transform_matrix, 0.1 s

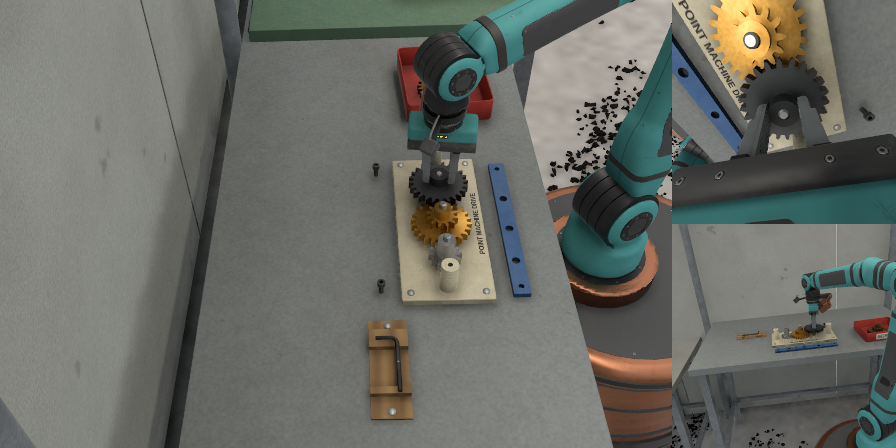R 448 241 73, 0 0 -100, 100 -1 0, 32. Camera 469 1198 971, 11 -67 -73, -99 -13 -4
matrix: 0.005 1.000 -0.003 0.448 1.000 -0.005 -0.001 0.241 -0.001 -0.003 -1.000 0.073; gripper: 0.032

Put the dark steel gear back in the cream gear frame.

matrix: 0.005 1.000 -0.002 0.448 1.000 -0.005 -0.001 0.240 -0.001 -0.002 -1.000 0.067; gripper: 0.022
